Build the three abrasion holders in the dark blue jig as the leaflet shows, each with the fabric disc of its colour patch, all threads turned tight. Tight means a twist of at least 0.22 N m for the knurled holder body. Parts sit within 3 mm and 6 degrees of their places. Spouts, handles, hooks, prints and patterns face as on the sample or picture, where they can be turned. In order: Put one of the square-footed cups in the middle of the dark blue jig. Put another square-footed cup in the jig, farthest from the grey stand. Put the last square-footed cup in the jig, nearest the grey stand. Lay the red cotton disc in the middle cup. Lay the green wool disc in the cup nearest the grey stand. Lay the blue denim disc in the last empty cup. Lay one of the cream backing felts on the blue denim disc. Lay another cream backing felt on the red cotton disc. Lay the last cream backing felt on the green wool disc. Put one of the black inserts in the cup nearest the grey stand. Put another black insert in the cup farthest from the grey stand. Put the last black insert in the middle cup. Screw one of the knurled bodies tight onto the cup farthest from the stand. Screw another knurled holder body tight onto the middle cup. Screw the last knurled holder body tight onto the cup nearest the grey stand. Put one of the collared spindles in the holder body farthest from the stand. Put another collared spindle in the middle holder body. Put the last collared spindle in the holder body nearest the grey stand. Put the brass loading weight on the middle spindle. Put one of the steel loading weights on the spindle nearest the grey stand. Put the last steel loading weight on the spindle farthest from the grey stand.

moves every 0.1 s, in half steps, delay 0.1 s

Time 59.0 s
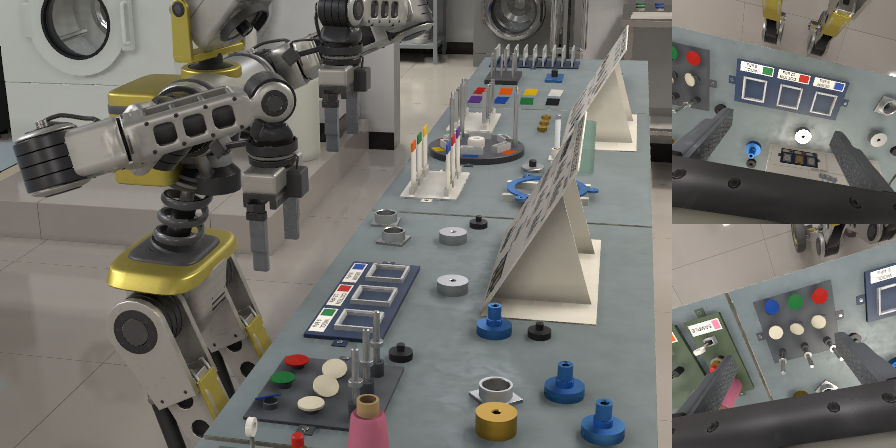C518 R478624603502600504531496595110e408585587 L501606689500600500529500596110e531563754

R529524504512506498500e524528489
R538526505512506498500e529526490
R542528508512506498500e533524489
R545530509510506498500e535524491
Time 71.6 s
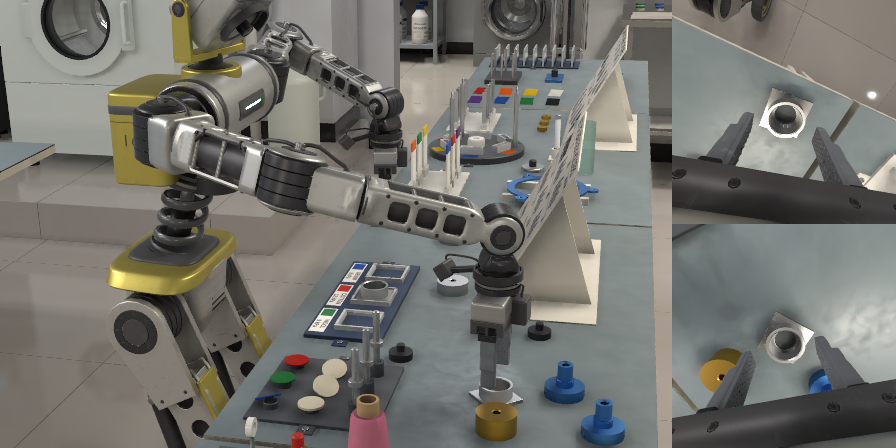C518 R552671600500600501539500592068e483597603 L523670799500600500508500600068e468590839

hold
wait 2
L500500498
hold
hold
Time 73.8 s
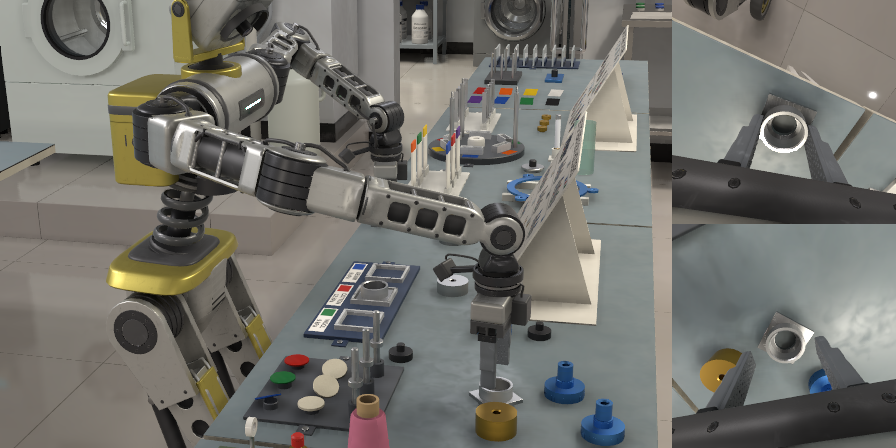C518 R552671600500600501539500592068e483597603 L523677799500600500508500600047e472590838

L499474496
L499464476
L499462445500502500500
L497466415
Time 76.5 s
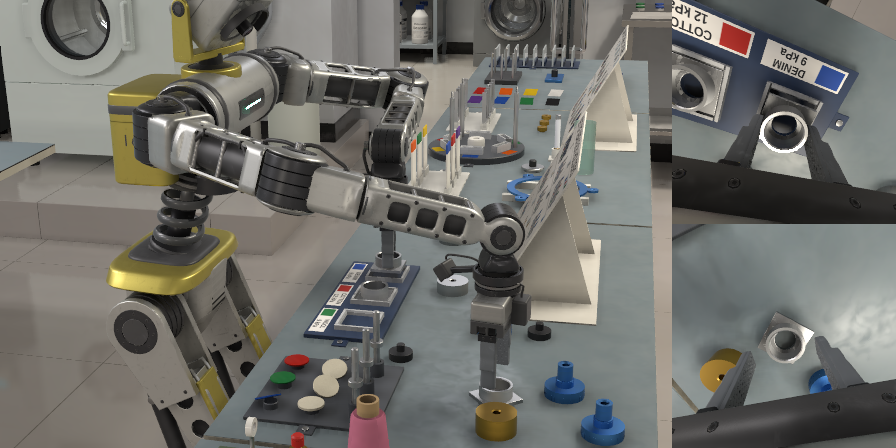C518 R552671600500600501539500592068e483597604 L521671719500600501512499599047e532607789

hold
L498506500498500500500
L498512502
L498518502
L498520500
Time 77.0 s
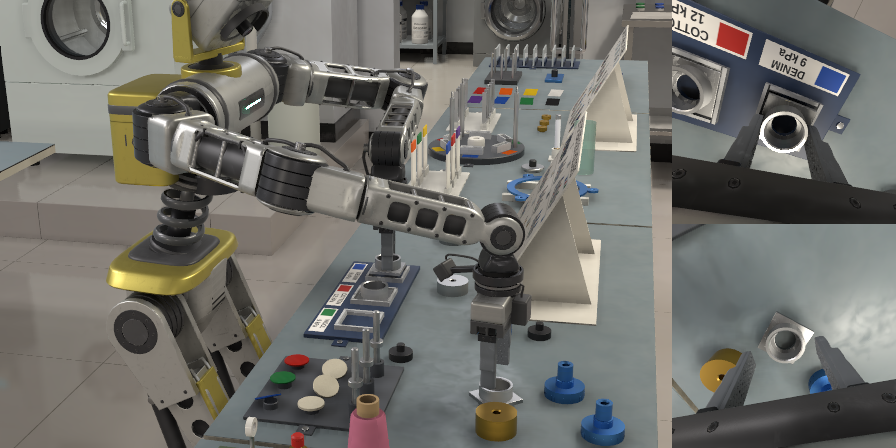C518 R552671600500600501539500592068e483597604 L520674719500600500512500599047e532608790

L498514500
hold
hold
L500502502500500500513
hold
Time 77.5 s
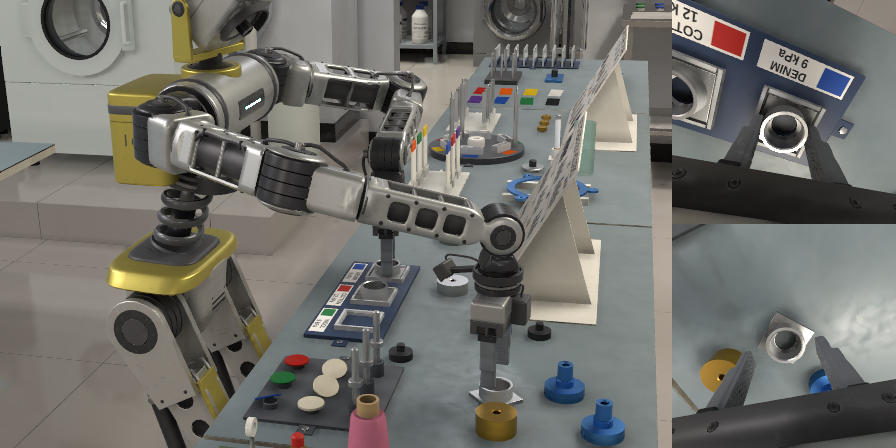C518 R552671600500600501539500592068e483597603 L520675719500600500512500599047e532609790

hold
hold
L500490498
L500474498
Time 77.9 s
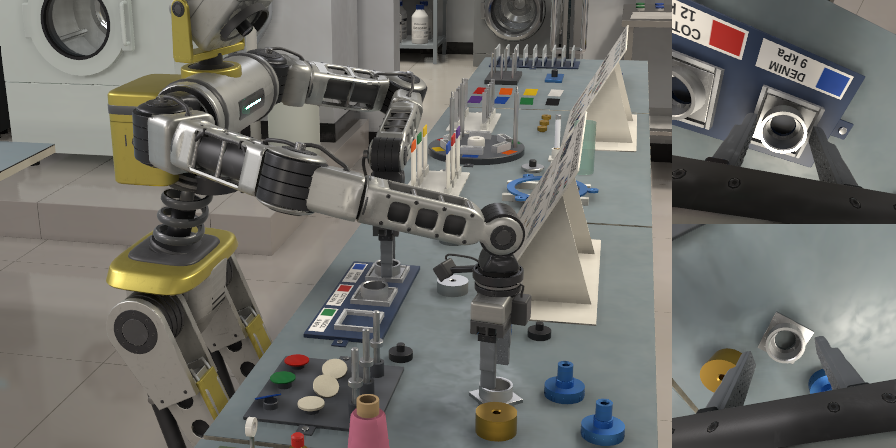C518 R552671600500600501539500592068e483597604 L520675719500600500512500599060e532609790

L508464509
L520460529
L539466551
L553480573500498500500
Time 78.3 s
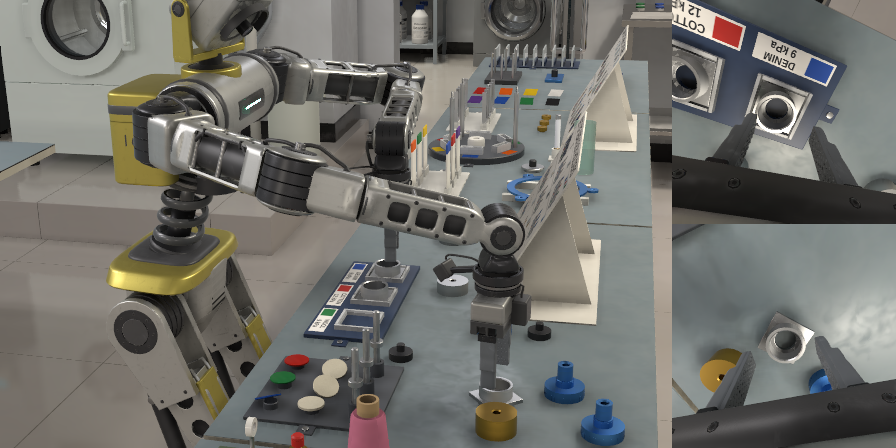C518 R552671600500600501539500592068e483597604 L525667725500600500512500599060e530604797

L562490584e457472582
L565496589
L567498589502498500500
L567500589
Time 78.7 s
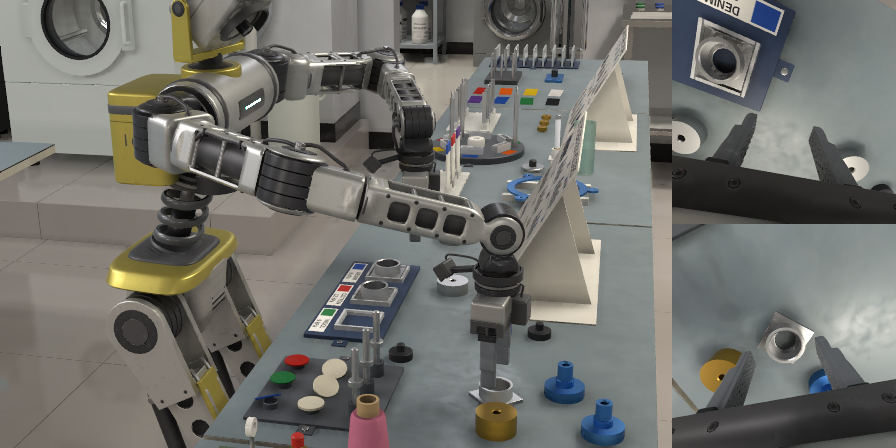C518 R552671600500600501539500592068e483597604 L538666744500600500511500599060e520599813

L567498589
L567498589500498500500
L565498589
L565500591
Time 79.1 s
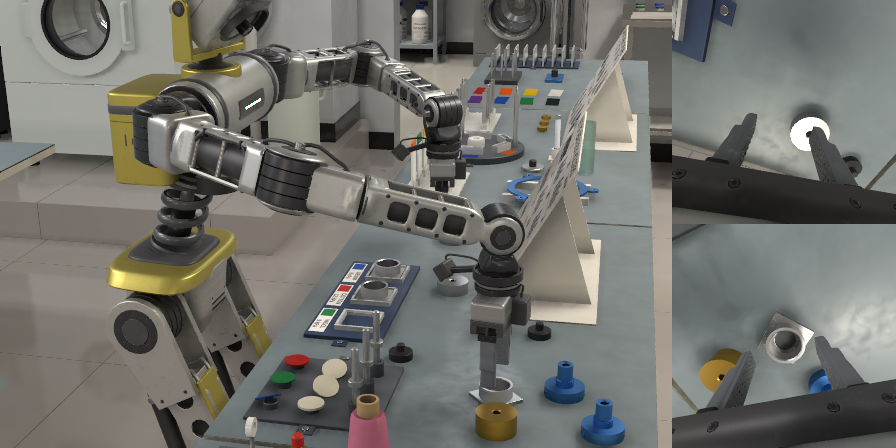C518 R552671600500600501539500592068e483597603 L552665763499600500510501600060e511598821

L565498589502498500500
L567498589
L561504582
L553512573
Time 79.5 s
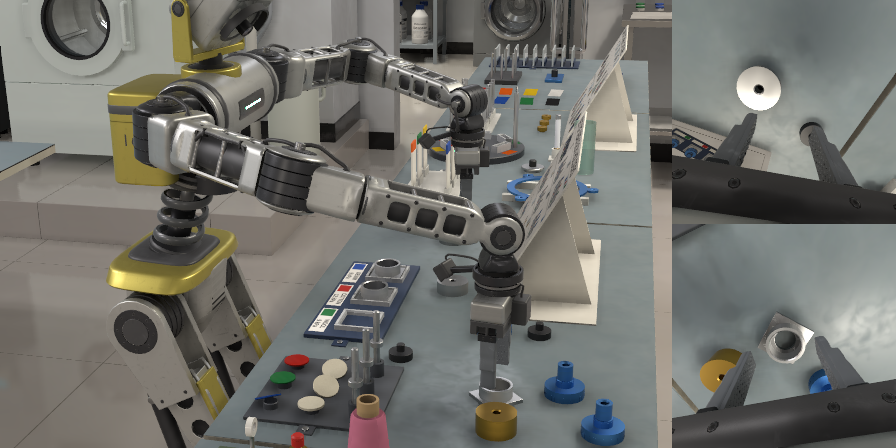C518 R552671600500600501539500592068e483597603 L566665782499600500509500600060e509598823

L539520553500498498500
L522526526
L508522509
L502510502
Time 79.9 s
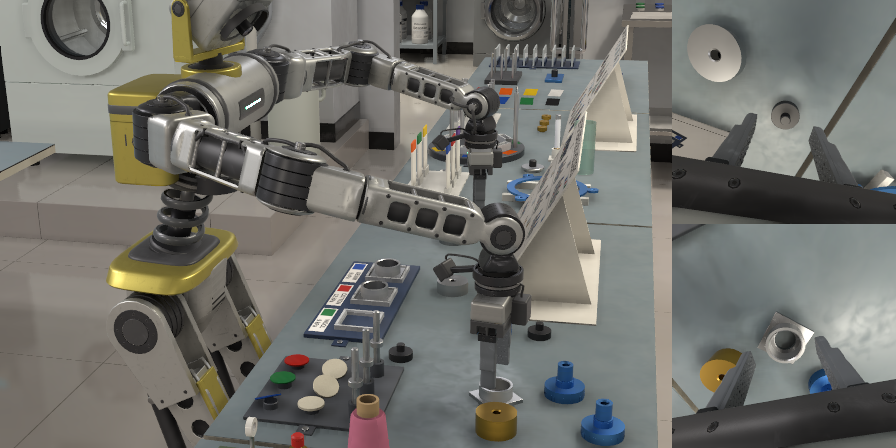C518 R552671600500600501539500592068e483597603 L571670789500600500508500600060e509599823

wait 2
L500500500
hold
R500508500
R500524502
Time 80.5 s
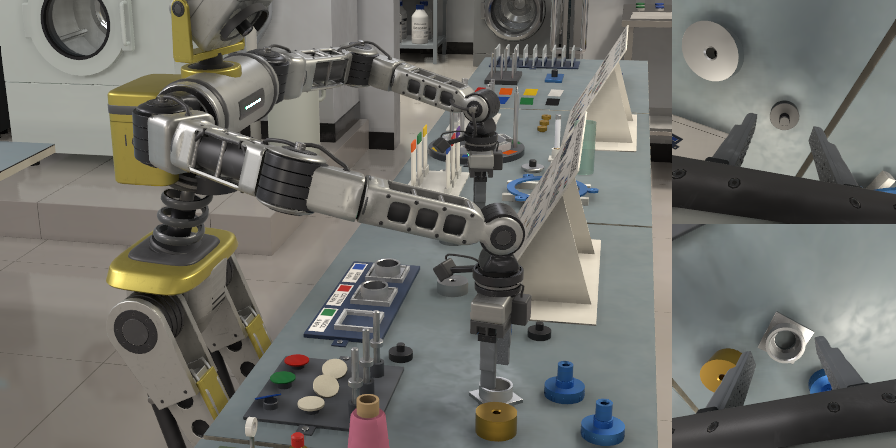C518 R552671600500600501539500592068e483597604 L571670789500600500508500600060e509599823

R502532502498500498500
R502532500
R500522500500500500500
hold
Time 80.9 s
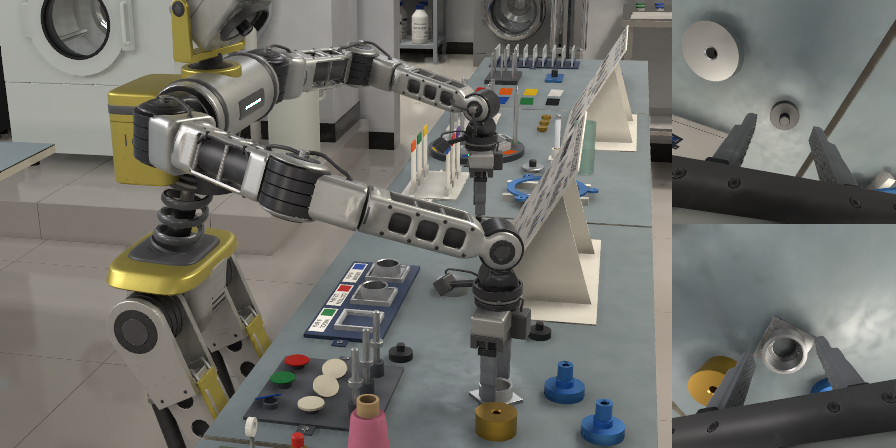C518 R552677600500600500539500592068e484601605 L571670789500600500508500600060e509599823

hold
hold
R500500500500500500475
hold
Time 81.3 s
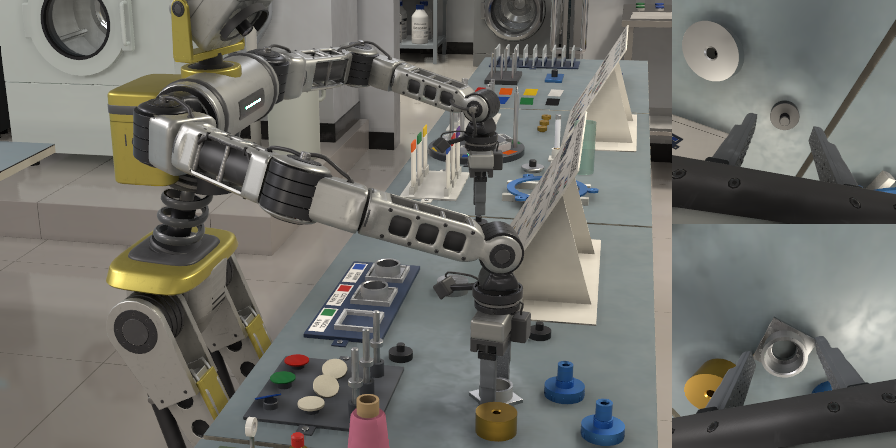C518 R552677600500600500538500592047e484601605 L571670789500600500508500600060e509599823

hold
R500500500500500500494
hold
R500500500500500500493
R498492500500502500504
R496476503500504500500
R487462519500508500500e484466483
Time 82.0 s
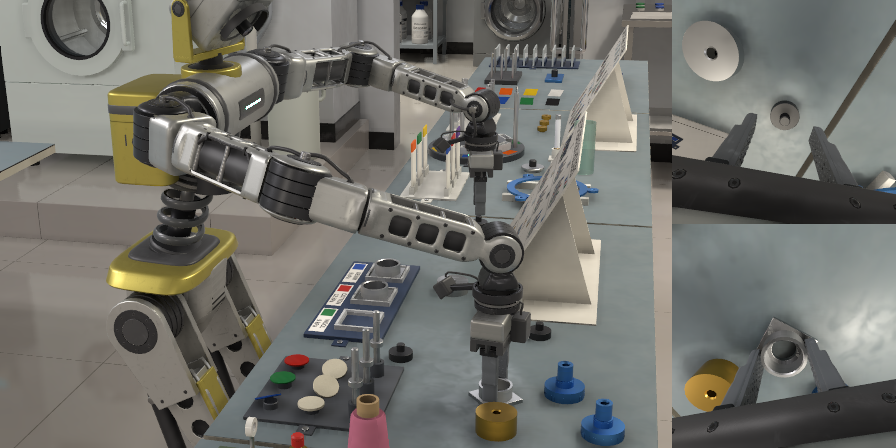C518 R552677600500600500539500592047e483600604 L572670789500600500508500600060e509599823

R470458545500514500500 Le502492500
R451464569500520500500
R439476584500526500500
R434488591500528500500
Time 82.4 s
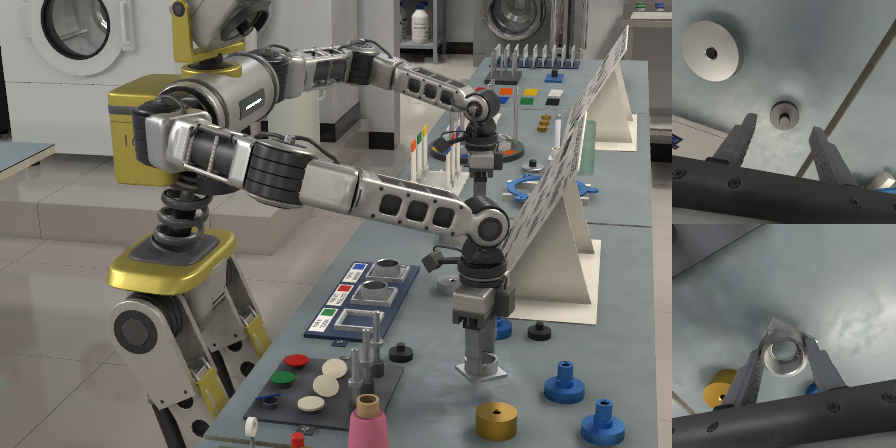C518 R544669611501600500550500587047e476591598 L571670789500600500508500600060e510598823

R433492595500530502500
R433494595502530502500
R433492595502530500500
R433494593500530500500
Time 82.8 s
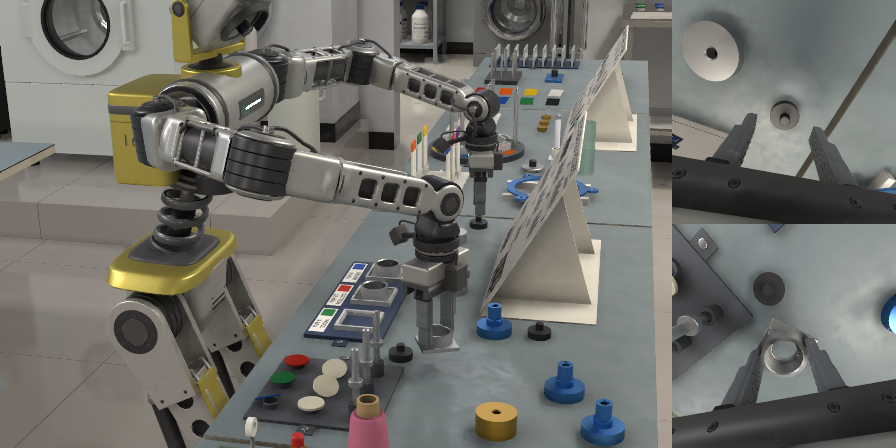C518 R528667634501600500570500572047e472589595 L571670789500600500508500600060e510598823

R433494593500530500500
R433494595500528502500e519490513
R433494595502528502500e526490519
R438500588500528500500
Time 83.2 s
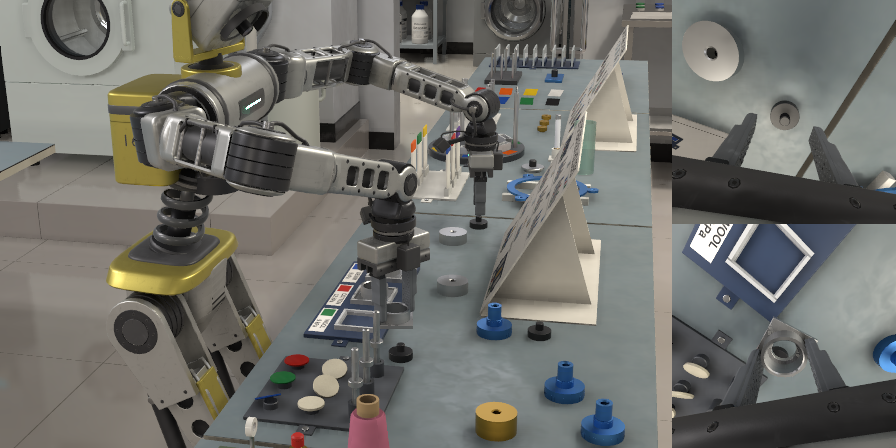C518 R516666651500600500581500558047e475587598 L571670789500600500508500600060e510598823

R445510574500524500500
R463518552502516500500
R481526528
R494522509
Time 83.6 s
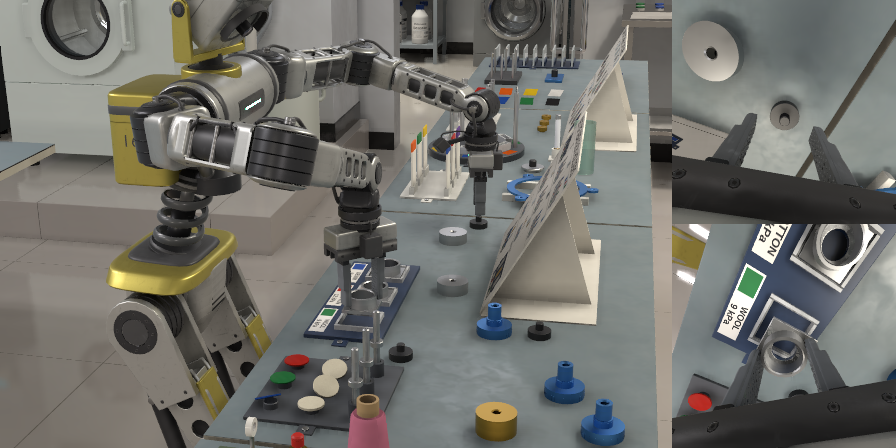C518 R506669665501600500589499545047e481590602 L571670789500600500508500600060e510598823

R498512502500502500500
hold
hold
hold
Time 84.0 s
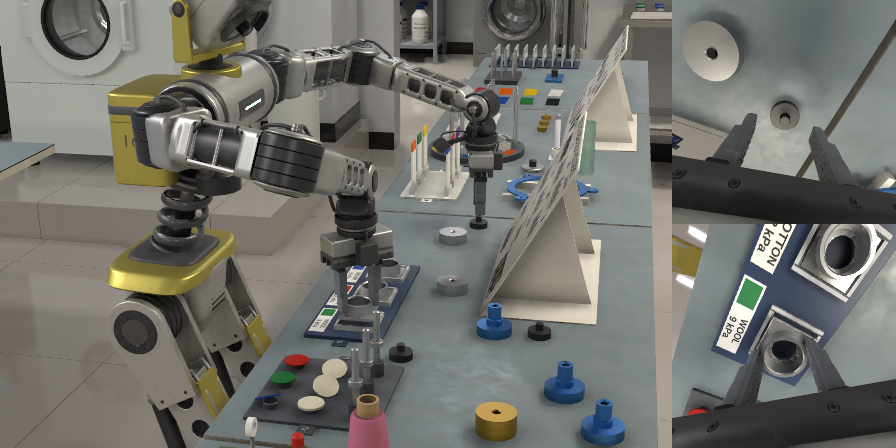C518 R505671666501600500589499545047e482591602 L571670789500600500508500600060e510598823

R500506502500500502500
R503514504
R502520502
R500518500
R500512500
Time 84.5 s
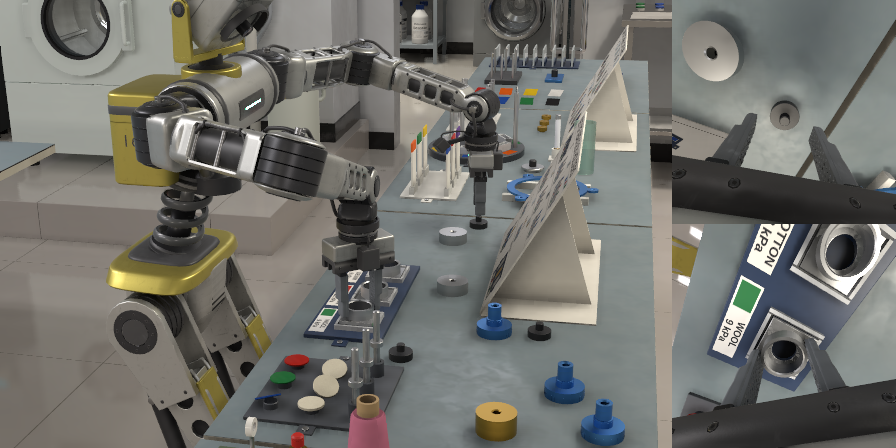C518 R505675666500600500590500545047e482593603 L571670789500600500508500600060e510598823

hold
hold
R500502500500500500512
hold
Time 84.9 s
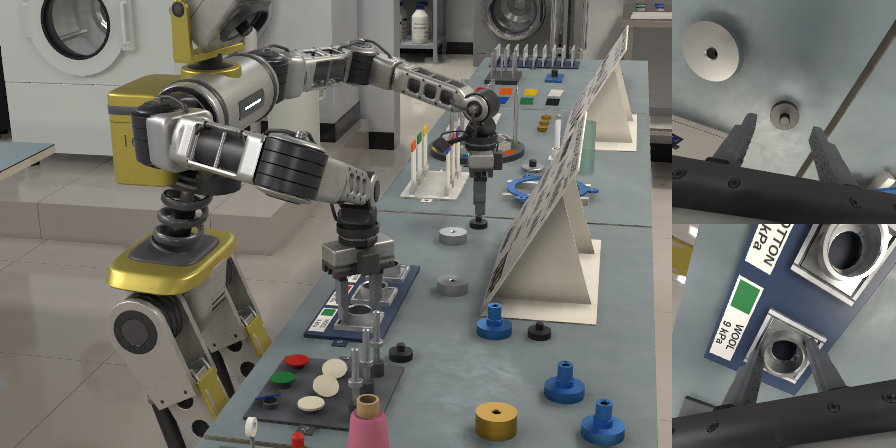C518 R505675666500600500589500545050e483593603 L571670789500600500508500600060e510598823

hold
hold
R500498500
R500484500
R498470498
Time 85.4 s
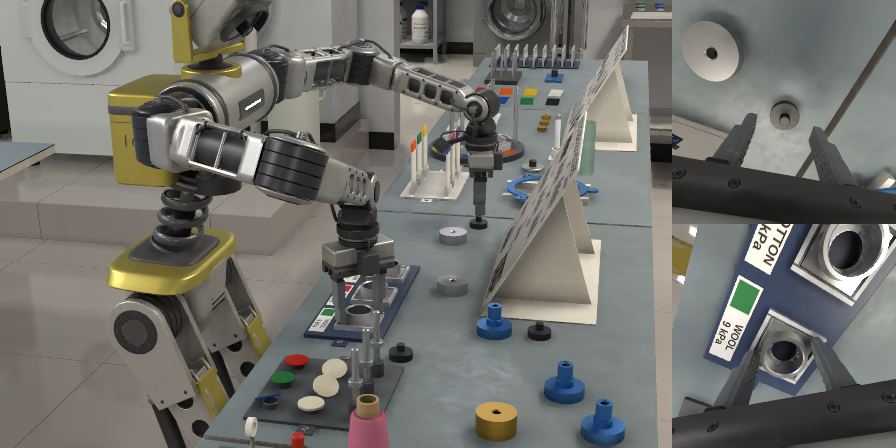C518 R505675666500600500589500545059e482593603 L571670789500600500508500600060e510598823

R489464486500496500500
R479466467500494500500
R464476442500492500500
R450486424500490500500e414482446
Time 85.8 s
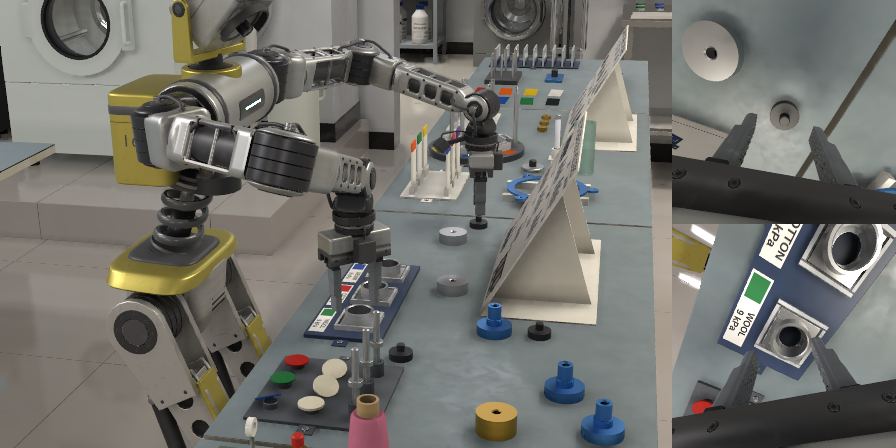C518 R502668661500600500588500547059e474589597 L571670789500600500508500600060e510598823

R442494416500488500500
R442498414498488500500
R442502412498488502500
R444504415500490500500
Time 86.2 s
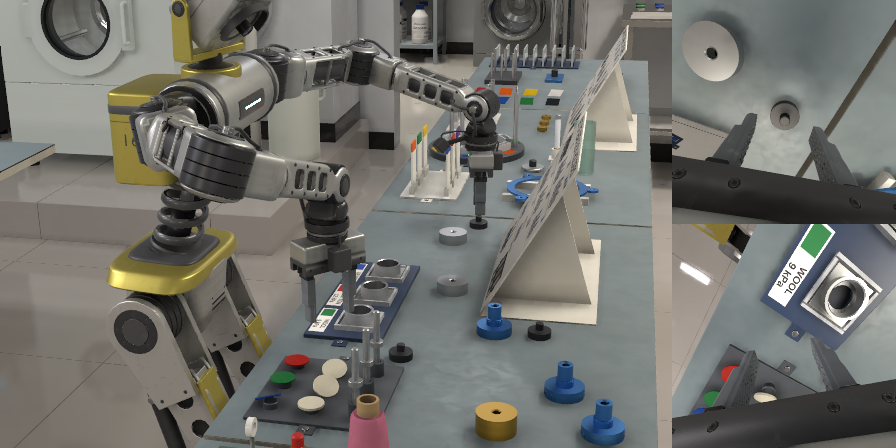C518 R490667643500600500584500555059e449588585 L571670789500600500508500600060e510598823

R451510426500490500500
R462518440498492500500
R476524462498494500500
R488524482
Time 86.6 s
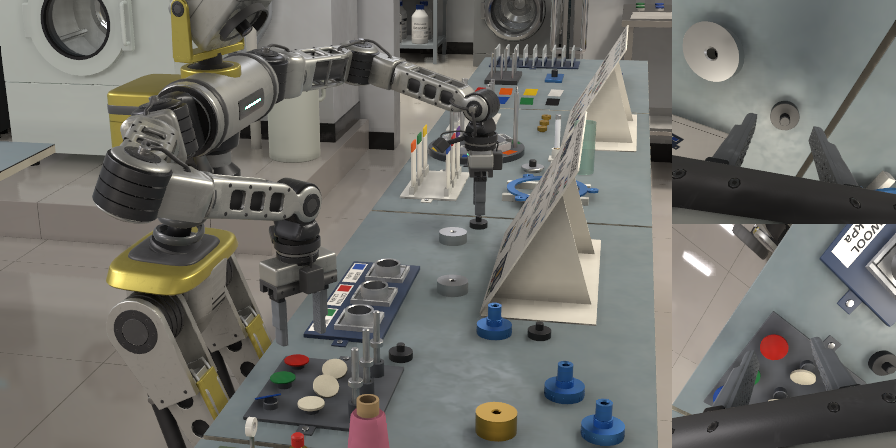C518 R481669629500600500580500560059e429592583 L571670789500600500508500600060e510598823

R497516495
hold
hold
hold
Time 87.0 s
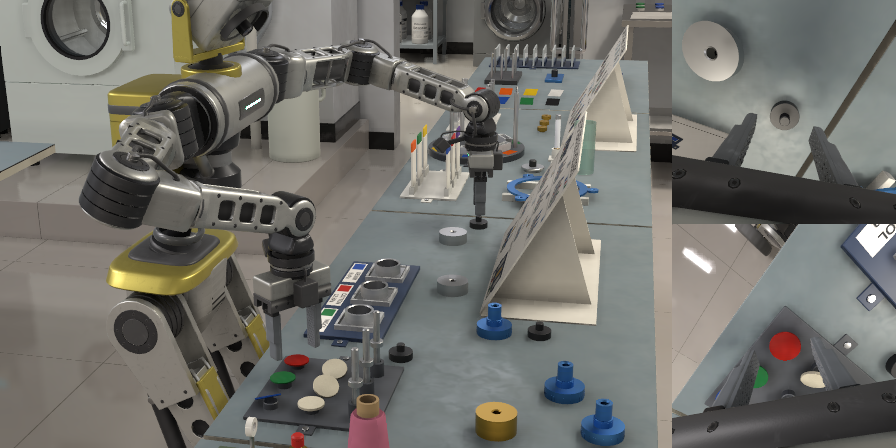C518 R480672627500600500579500561059e428593583 L571670789500600500508500600060e510598823

R502508500500500500491
R502518500
R502522500
R500518500
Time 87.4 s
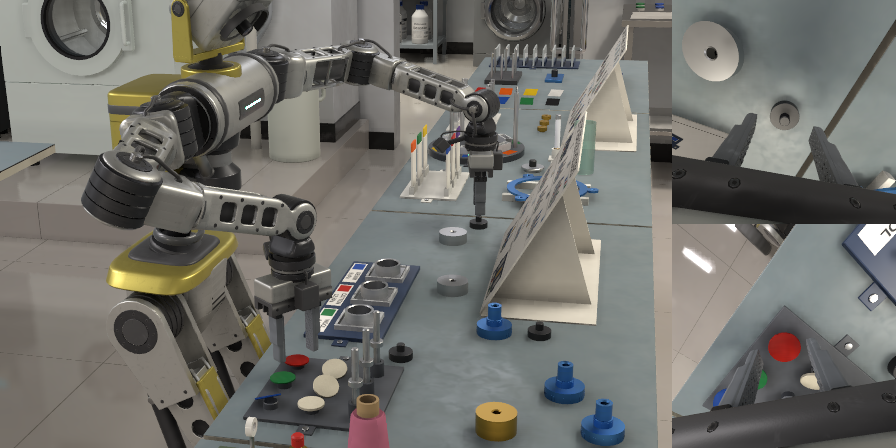C518 R480675627500600500579500561050e430593583 L571670789500600500508500600060e510598823

hold
hold
R500500500
hold
R500500500500500502485
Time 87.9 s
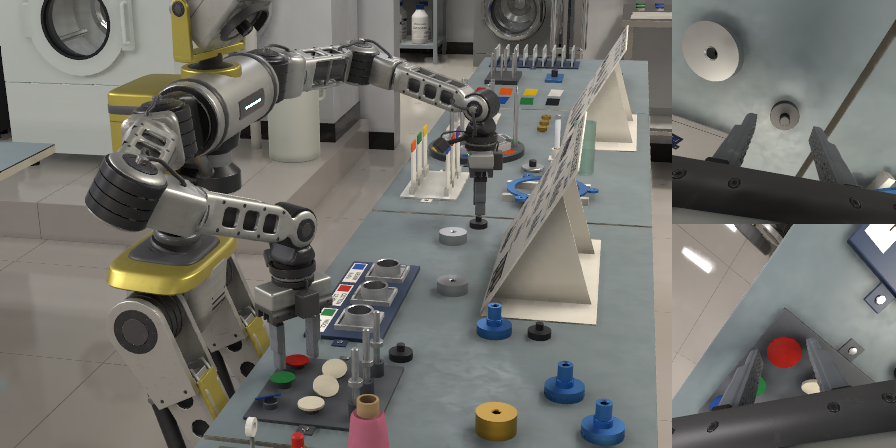C518 R480676627500600500579500561050e430594583 L571670789500600500508500600060e510598823

hold
R502500500500500500500
hold
hold
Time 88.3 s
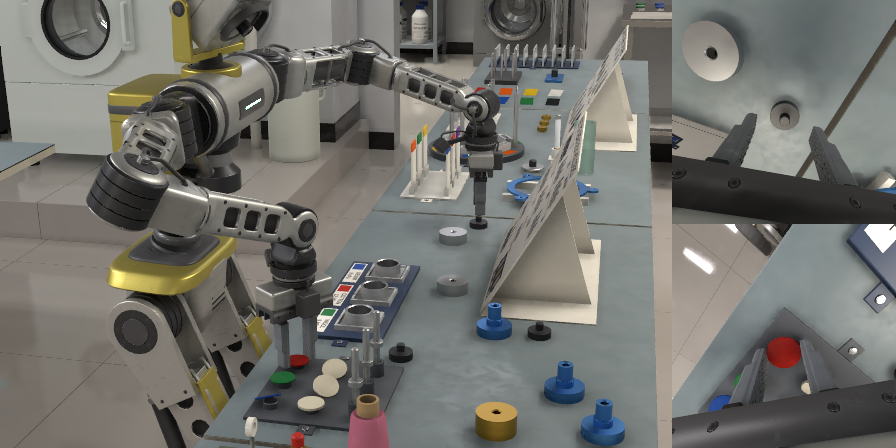C518 R481676627500600500579500561037e431593583 L571670789500600500508500600060e510598823

hold
R500498500
R500486502
R504472507
R514464530500496500500
R527466554500494500500
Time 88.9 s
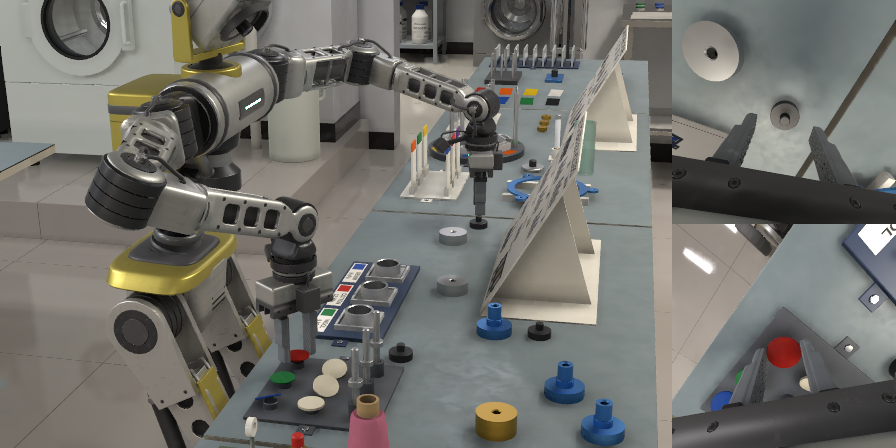C518 R481673628500600500579500561037e432592583 L571670789500600500508500600060e510598823

R538476576500492500500
R544486589500492500500
R547492595500492500500
R548494597500492500500
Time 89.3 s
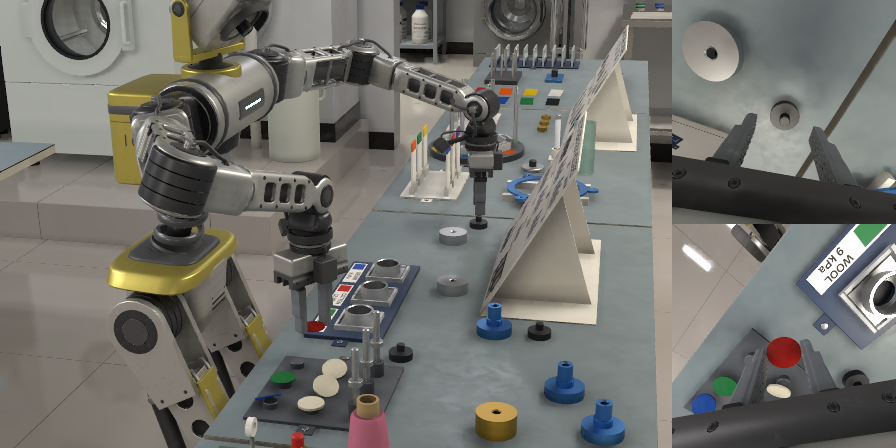C518 R491668648500600499575500566037e458590588 L571670789500600500508500600060e510598823

R546494597502492500500
R548496597502492500500
R547496595500490500500e598500574
R547496595500490500500e590496584
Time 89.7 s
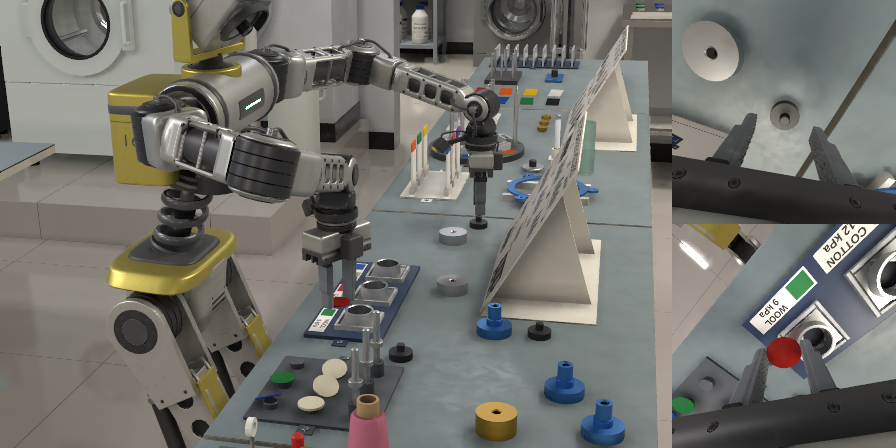C518 R499667666500600500571501570037e482590603 L571670789500600500508500600060e510598823

R548496597502492498500
R545498593502492498500
R538508580502492500500
R531518561500494500500
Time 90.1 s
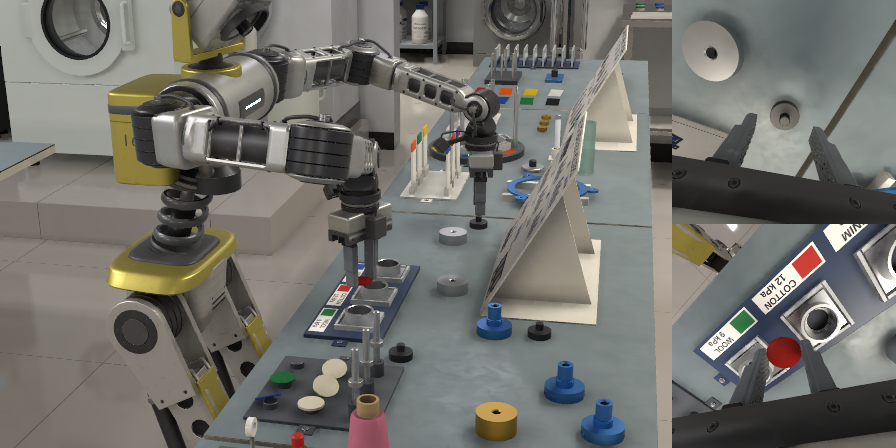C518 R509666686500600500567500574037e496592620 L571670789500600500508500600060e510598823

R519524535
R507524515
R500516502
R500506500
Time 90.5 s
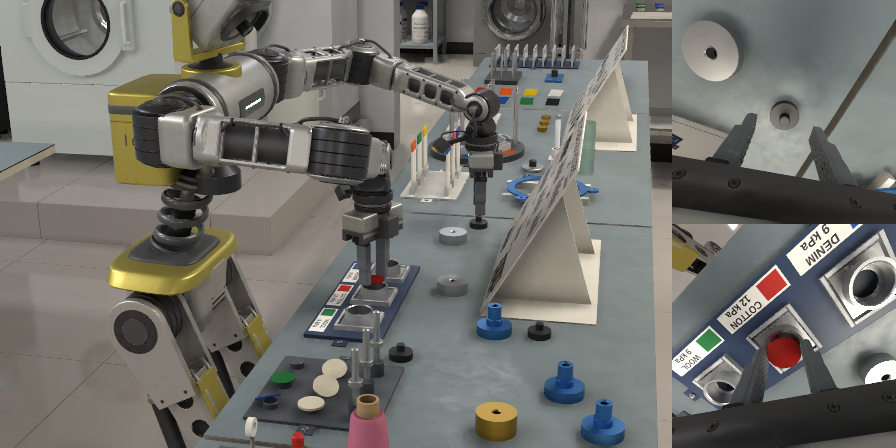C518 R512671693500600499565501576037e499595626 L571670789500600500508500600060e510598823

hold
hold
R502504498
R504506497
hold
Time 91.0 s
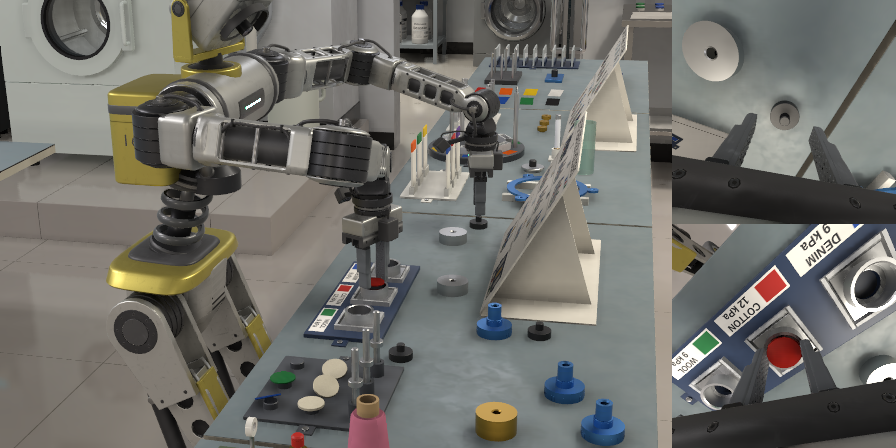C518 R513672693500600500565500576037e499595625 L571670789500600500508500600060e510598823

hold
hold
R500502500500498500513
hold
R500502500500500500500
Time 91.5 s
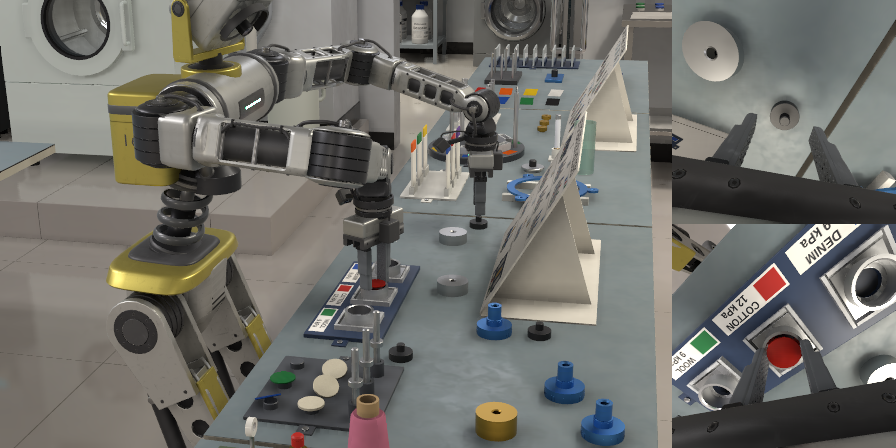C518 R513672693500600500565500576050e499595625 L571670789500600500508500600060e510598823

R500500500
R500492498
R497478496
R490472480500502500500
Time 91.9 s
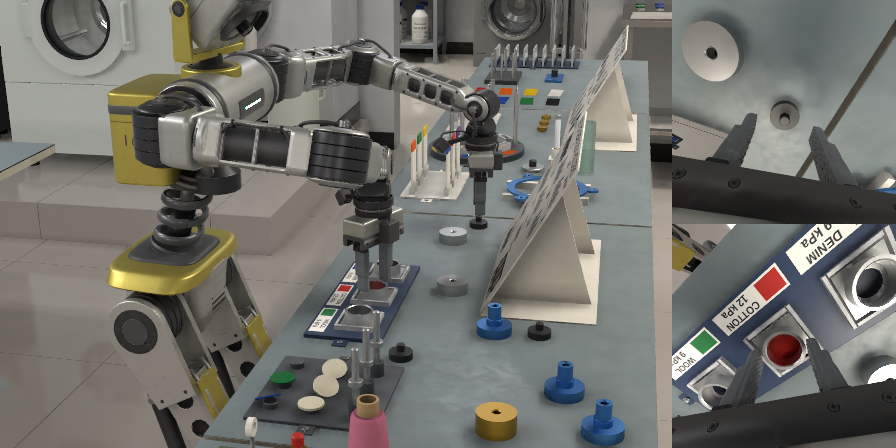C518 R513671692500600500565500576050e498594625 L571670789500600500508500600060e510598823

R478474451
R467482427500502500500
R458490413500504500500
R455498405
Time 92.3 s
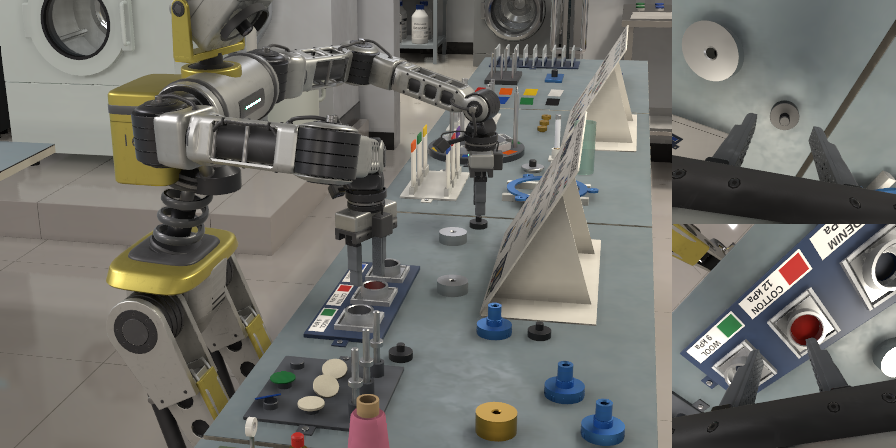C518 R507666681500600500566500575050e490591611 L571670789500600500508500600060e510598823

R452500402500504500500e416486417
R452500402
R452500403500504502500
R454502403498504502500
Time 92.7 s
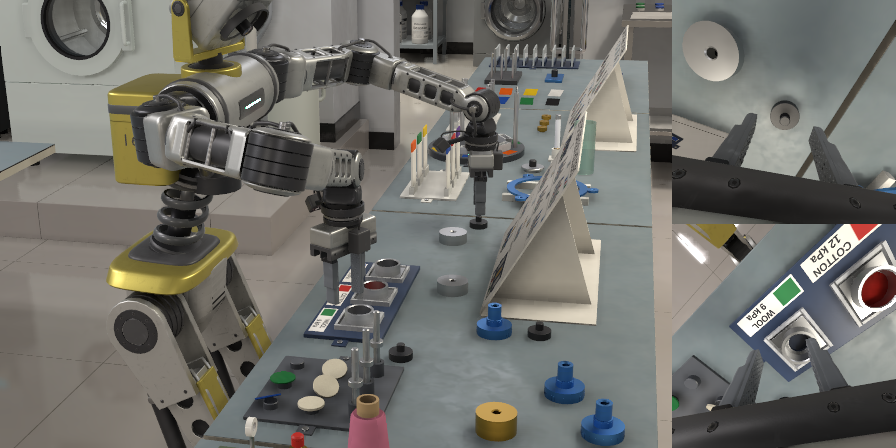C518 R497666660501600500568499573050e469589594 L571670789500600500508500600060e510598823

R454502403498504500500
R454500403500504500500
R454500401500504502500
R454502401498504502500
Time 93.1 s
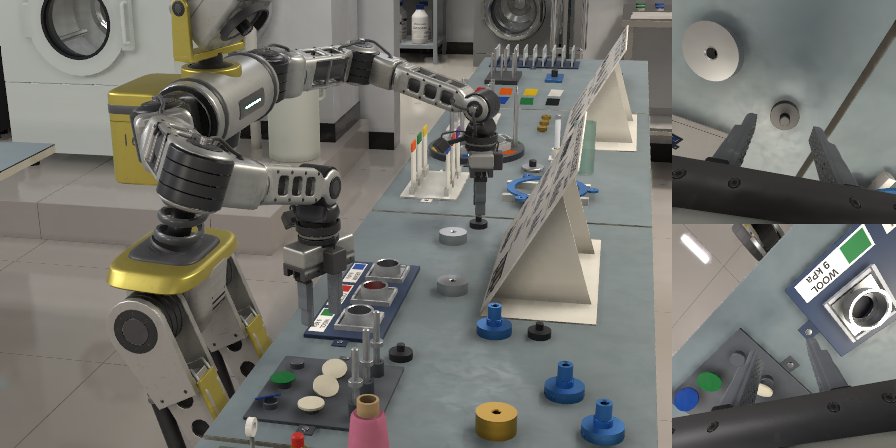C518 R488666639500600501570499571050e441591584 L571670789500600500508500600060e510598823

R454502401498504500500
R457508409
R462516422498502500500
R473522444
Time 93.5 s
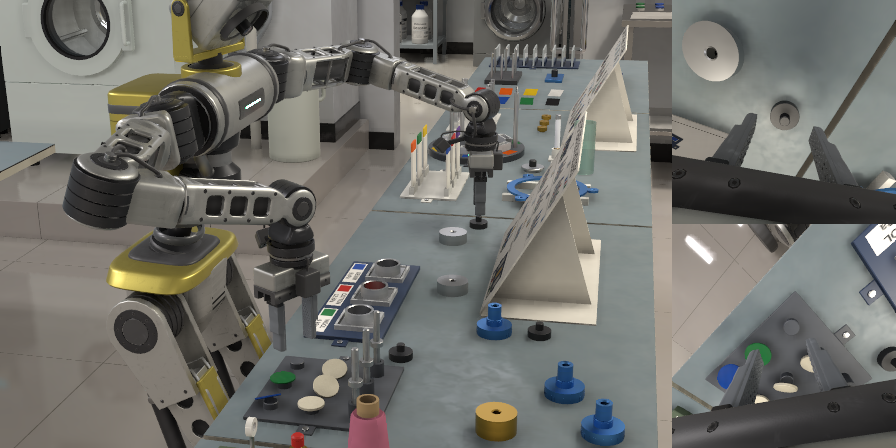C518 R478668619500600500572500570050e415594585 L571670789500600500508500600060e510598823

R486526470500502500500
R496522489
hold
R500502500
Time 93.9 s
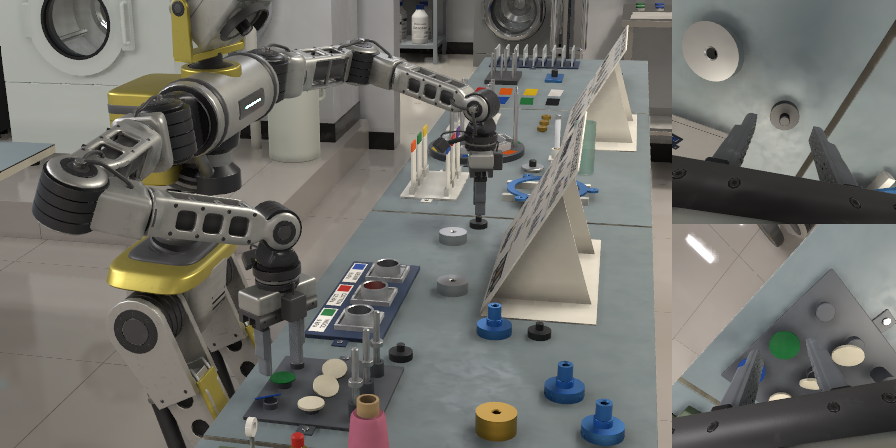C518 R475672613500600500573500569050e412595586 L571670789500600500508500600060e510598823

hold
hold
R500510500
R500518500
R502520500
